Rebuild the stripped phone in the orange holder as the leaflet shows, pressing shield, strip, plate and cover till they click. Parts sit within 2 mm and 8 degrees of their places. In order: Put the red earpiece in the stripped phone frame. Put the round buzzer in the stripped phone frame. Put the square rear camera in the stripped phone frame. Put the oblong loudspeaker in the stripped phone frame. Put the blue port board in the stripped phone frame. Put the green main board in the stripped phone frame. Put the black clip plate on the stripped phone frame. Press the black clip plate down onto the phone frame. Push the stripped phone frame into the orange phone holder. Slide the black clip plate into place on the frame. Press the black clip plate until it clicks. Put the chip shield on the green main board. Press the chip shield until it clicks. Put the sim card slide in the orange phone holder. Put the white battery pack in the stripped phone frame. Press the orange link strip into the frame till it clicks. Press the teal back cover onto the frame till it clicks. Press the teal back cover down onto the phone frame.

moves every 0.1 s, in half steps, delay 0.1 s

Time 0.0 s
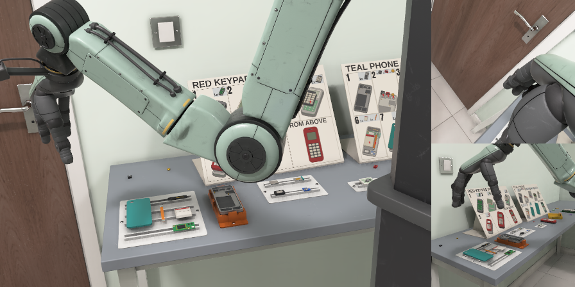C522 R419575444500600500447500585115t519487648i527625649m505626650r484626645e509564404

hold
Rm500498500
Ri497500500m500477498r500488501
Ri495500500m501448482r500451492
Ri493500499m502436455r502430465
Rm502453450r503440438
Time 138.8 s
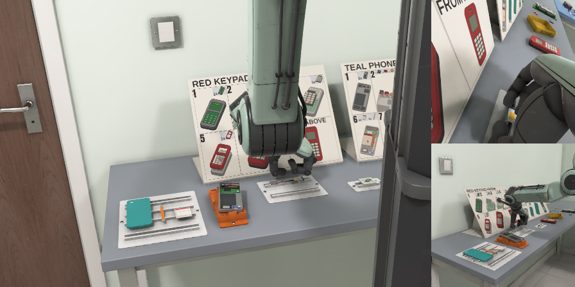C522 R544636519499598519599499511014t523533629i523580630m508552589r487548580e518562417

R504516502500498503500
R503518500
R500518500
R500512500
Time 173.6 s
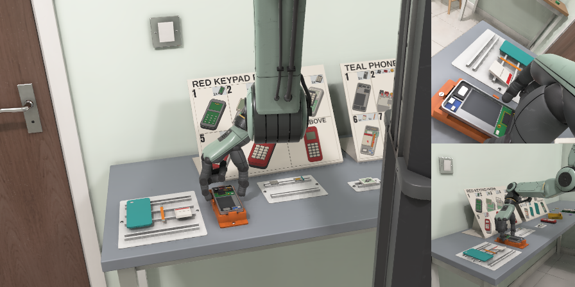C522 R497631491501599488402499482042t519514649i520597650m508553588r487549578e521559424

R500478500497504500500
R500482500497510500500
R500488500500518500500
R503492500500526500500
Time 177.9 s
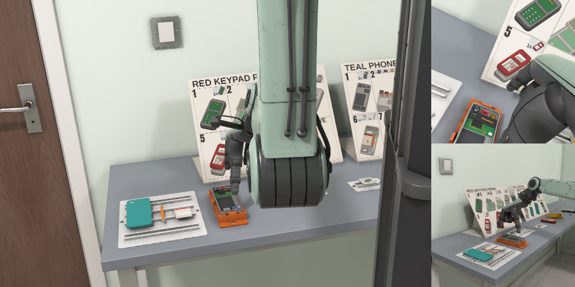C522 R502622496479598498491500600082t519487648i520625648m508552589r487548579e519565381

Rt500506501i500488501
Rt500509501i500486501
Rt500510500i500489500
Rt500510500i500490500
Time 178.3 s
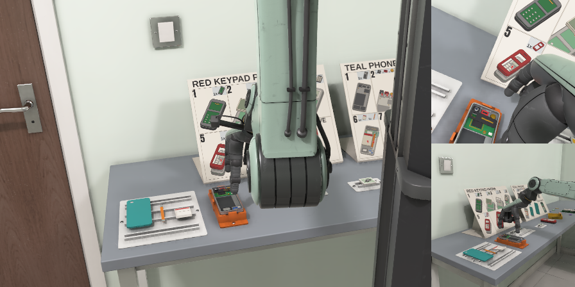C522 R502622496479598498491500600067t519495649i520611650m508552589r487548579e519565381

Rt500511500i500490496
Rt500511500i500489490
Rt500510496i501490485
Rt500510489i502491485
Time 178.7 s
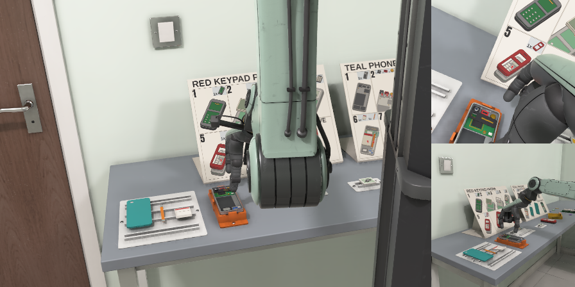C522 R502622496479598498491500600043t519511648i520594640m508552589r487548579e519565381

Rt501510484i502491490
Rt502509484i502491496
Rt502509490i501490499
Rt501509495i501490500
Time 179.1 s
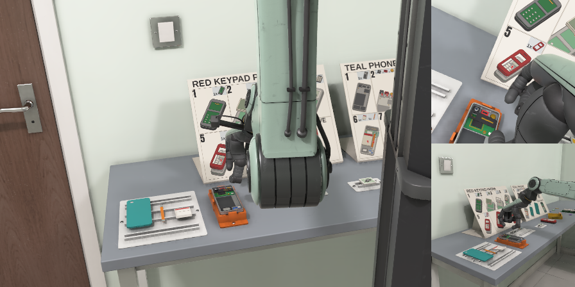C522 R502622496479598498491500600025t522523630i523582631m508552589r487548579e519565381

Rt501509499
Ri501495500
Rt500506500i500496500
Rt500507500i500497500
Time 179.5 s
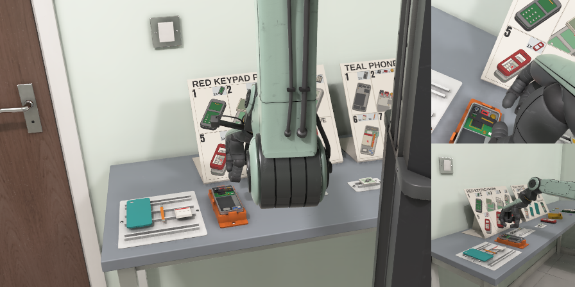C522 R502622496479598498491500600013t522532629i524575631m508552589r487548579e519565381

Rt500502499i500498499
Rt501506497i502490496m500500498r500501498
Rt500499500i500499500m500500501r500500501
Rt500503501i500502501m500500501
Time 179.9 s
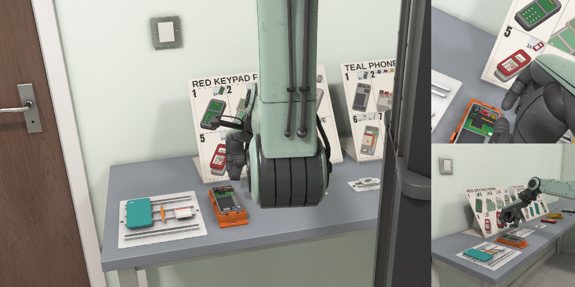C522 R502622496479598498491500600003t523538627i525568629m508552588r487549578e519565381

Rt500501500i500502501m500500501r500500501
Rt500509496i501493496m500500497r500500497
Rt500501500i500501500m499500500r499500500
Rm500500501
